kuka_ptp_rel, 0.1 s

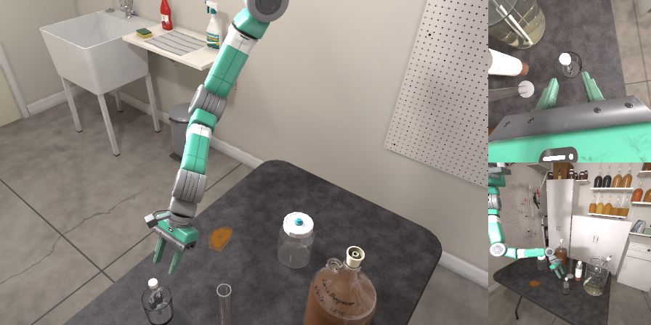R joints 43 28 -82 86 9 -67 40, 545 112 183, 50 1 -87, 4 -100 1, 46. Torso joints 498. Camera 890 644 1011, -61 -48 -63, -63 78 1

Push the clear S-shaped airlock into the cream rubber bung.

PTP_REL {A1 -0.34, A2 0.02, A3 0.22, A4 -0.13, A5 0.00, A6 -0.11, A7 0.37}
